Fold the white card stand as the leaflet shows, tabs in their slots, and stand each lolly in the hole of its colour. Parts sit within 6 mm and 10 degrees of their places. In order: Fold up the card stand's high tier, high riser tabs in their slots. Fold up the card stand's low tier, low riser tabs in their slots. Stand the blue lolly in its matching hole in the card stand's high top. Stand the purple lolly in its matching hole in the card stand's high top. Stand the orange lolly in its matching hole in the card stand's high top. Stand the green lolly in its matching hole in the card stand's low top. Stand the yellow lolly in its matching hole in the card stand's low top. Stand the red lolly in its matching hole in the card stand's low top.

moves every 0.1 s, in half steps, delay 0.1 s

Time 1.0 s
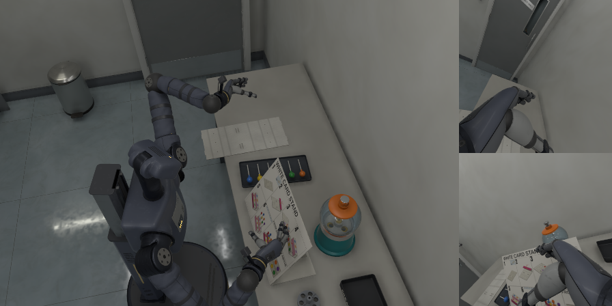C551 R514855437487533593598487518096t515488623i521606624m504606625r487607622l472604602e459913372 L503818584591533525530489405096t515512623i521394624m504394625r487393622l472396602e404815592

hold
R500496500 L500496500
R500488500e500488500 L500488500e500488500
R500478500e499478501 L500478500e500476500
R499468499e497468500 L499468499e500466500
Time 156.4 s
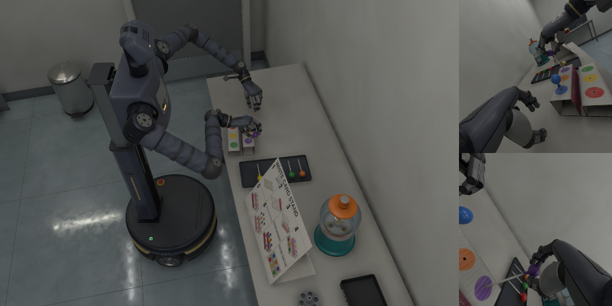C551 R508892584556577469582452530021t515530624i524565625m506566625r490543556l478542551e461859511 L508911647510592461445538575042t515482624i523424625m507425625r490460566l479461559e430838713

R482496518480500478500
R480496520478500478500e496514538
R478498520478500478500e486524537
R478500520478500476500e480530534
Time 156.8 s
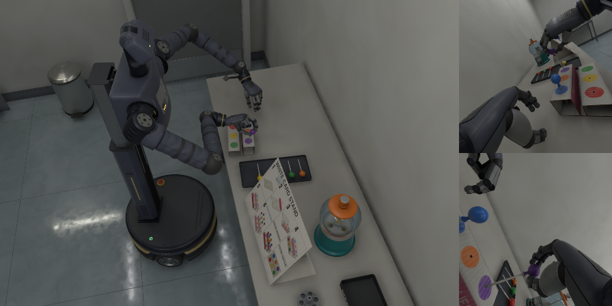C551 R504891588568561458574444538021t514530624i524565625m507566625r490543556l478542551e461861518 L508911647510592461445538575042t515482624i523424625m507425625r490460566l479461559e430838713

R478502520478500476500e477532532
R478502520480500478500e477528530
R485502512487500487500e486516519
hold
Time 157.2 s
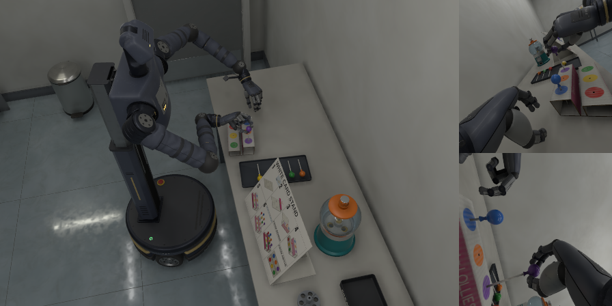C551 R500890592576542451564439547021t514530624i524565625m506566625r490543556l478542551e456868525 L508911647510592461445538575042t515482624i523424625m507425625r490460566l479461559e430838713

hold
hold
hold
R500522502t500509498i499496499m500494498e484518500
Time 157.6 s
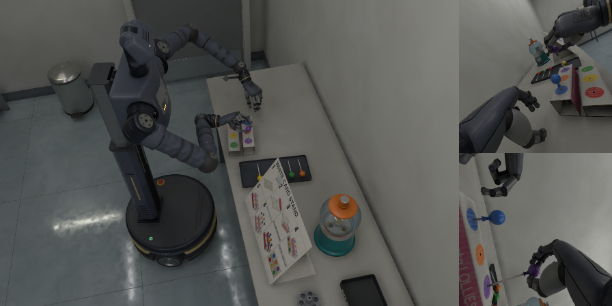C551 R500891592576541450563439547021t514530624i524565625m506566625r490543556l478542551e456868526 L508911647510592461445538575042t515482624i523424625m507425625r490460566l479461559e430838713

R498544504498500498500t500506499i499498500m500495499e466534502
R496554504496500496500t500504499i499499500m500496499e459538506
R496552502t500504499m500497499r500500501l501500501e459536506
R496540502498498498500t500503500i500499500r500499502l501499502e468528503
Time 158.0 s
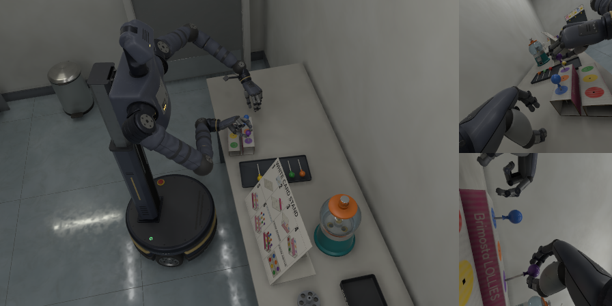C551 R499900593577539449562438548022t514529624i524565625m507566625r490543556l478542551e450874527 L508911647510592461445538575042t515482624i523424625m507425625r490460566l479461559e430838713

R498526502t500502500m500498499r500499503e478518502
R500512500500500500500i501500500l500499502
Rt500503499r500499502l500499502
hold
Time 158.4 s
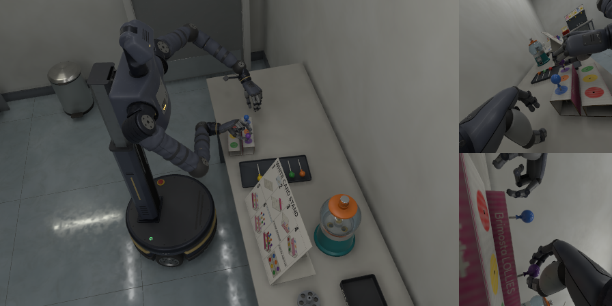C551 R499904593578538449562438548023t514529624i524566625m507567625r490542559l478540553e445878527 L508911647510592461445538575042t515482624i523424625m507425625r490460566l479461559e430838713

Ri499499500
Rt500501500m500498499
Ri500499500m500499500
R500502500t500499500i501501500m500501500e490506499
Rt500498500i501502500m500502500e490508499
Rt500496500i500504500m500503500
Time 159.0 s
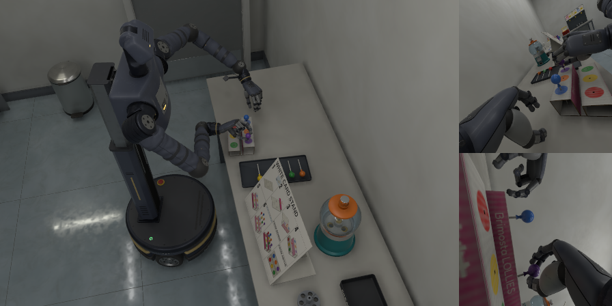C551 R499904593578538449562438548024t514528624i524566626m507567625r490541560l478540554e444879527 L508911647510592461445538575042t515482624i523424625m507425625r490460566l479461559e430838713

Rt500495500i500505500m500504500
Rt501492500i500508500m500508500r500500502l500500502
R500498500i499506500m500505500r500499504l500500503
Rr500499505
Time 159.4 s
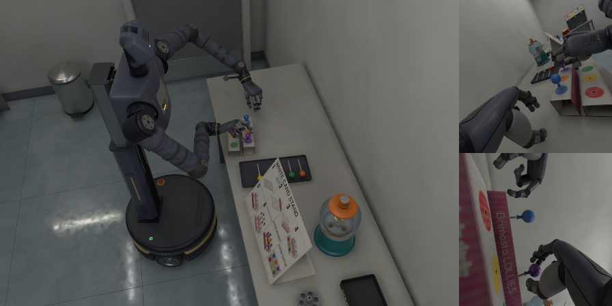C551 R499905593577538449562438548032t514524624i525570626m507571625r490541560l478540554e443880527 L508911647510592461445538575042t515482624i523424625m507425625r490460566l479461559e430838713

Rr500499503
Rt500499500r500500502l500500502
hold
Rr500500501e490506499
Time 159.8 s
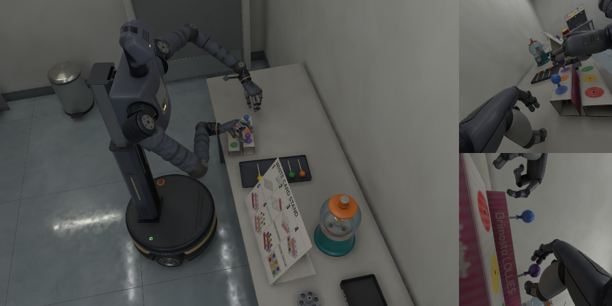C551 R499904593577538449562438548042t515519624i524575626m507576625r490540565l478540558e444879527 L508911647510592461445538575042t515482624i523424625m507425625r490460566l479461559e430838713

Rr500500501l501500501
R500500500
Rl501499501
hold
R498496502
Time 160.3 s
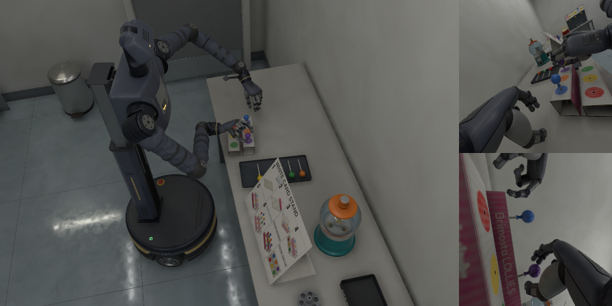C551 R499904593577538449562438548042t515519624i524575626m507576625r490540566l479540559e442880527 L508911647510592461445538575042t515482624i523424625m507425625r490460566l479461559e430838713

R489480507
R478460514e490508503
R476440514e486510503
R485428506502500500500e506496501
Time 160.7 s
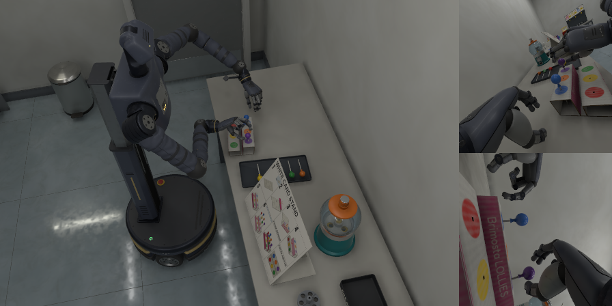C551 R497900595577538450562438548042t515519624i524575626m507576625r490540566l479539560e442881528 L508911647510592461445538575042t515482624i523424625m507425625r490460566l479461559e430838713

R514434481512504505500e524482484
R543448456521508510500e524482466
R558468448529512513500e514488465
R559484452533512514500e507492473
